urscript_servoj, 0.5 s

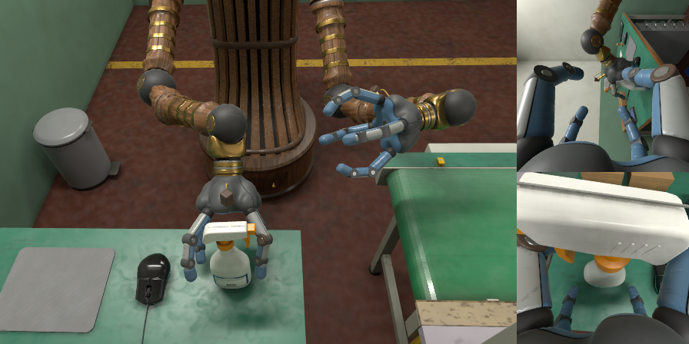R joints 5 64 -45 70 14 -76 169, 1019 -1 87, 76 3 -64, -40 -76 -51, 155, tips 0 -79 179, 99 1 173, 0 96 179, -93 0 179. L joints 7 44 21 89 81 -101 -4, 807 218 230, 34 -94 1, -66 -25 -71, 100, tips 0 60 179, 60 0 179, 0 -60 179, -60 0 179. Torso joints 93. Camera 1348 85 801, -62 -4 -78, -3 100 -3
servoj([0.0895, 1.1112, -0.7878, 1.2172, 0.2463, -1.3230, 2.9420]) # right
rq_move(53) # right
set_thumb([0.000, -0.079, 0.179]) # right
set_index([0.099, 0.001, 0.173]) # right
set_middle([0.000, 0.096, 0.179]) # right
set_ring([-0.093, 0.000, 0.179]) # right
servoj([0.1180, 0.7758, 0.3738, 1.5527, 1.4092, -1.7651, -0.0782]) # left
rq_move(124) # left
set_thumb([0.000, 0.060, 0.179]) # left
set_index([0.060, 0.000, 0.179]) # left
set_middle([0.000, -0.060, 0.179]) # left
set_ring([-0.060, 0.000, 0.179]) # left
set_torso([0.093])

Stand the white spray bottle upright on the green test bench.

servoj([0.0891, 1.1118, -0.7879, 1.2164, 0.2466, -1.3240, 2.9413]) # right
rq_move(58) # right
set_thumb([0.000, -0.080, 0.179]) # right
set_index([0.079, 0.000, 0.179]) # right
set_middle([0.000, 0.089, 0.179]) # right
set_ring([-0.087, 0.000, 0.179]) # right
set_middle([0.000, -0.059, 0.179]) # left
